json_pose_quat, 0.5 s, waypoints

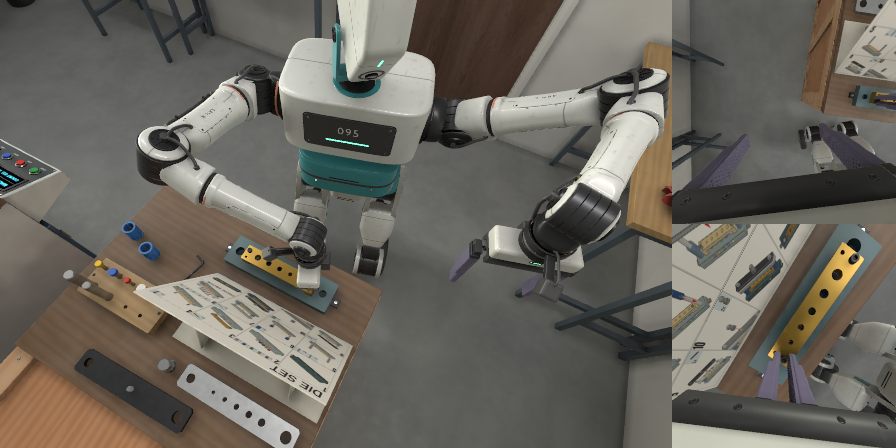R 402 -29 66, 0 1 -100, -99 -15 -1, 14. L 407 330 298, 0 0 -100, 0 -100 0, 128. Base. Camera 678 58 910, -47 -6 -88, -19 98 4
{"right": {"position": [0.402, -0.029, 0.066], "rotation": [0.003, -0.760, 0.650, 0.000], "gripper": 0.014}, "left": {"position": [0.407, 0.330, 0.298], "rotation": [0.000, 1.000, 0.000, 0.000], "gripper": 0.128}, "base": [0.000, 0.000, 0.000]}

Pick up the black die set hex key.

{"right": {"position": [0.401, -0.039, 0.088], "rotation": [-0.003, -0.768, 0.641, -0.002], "gripper": 0.019}}
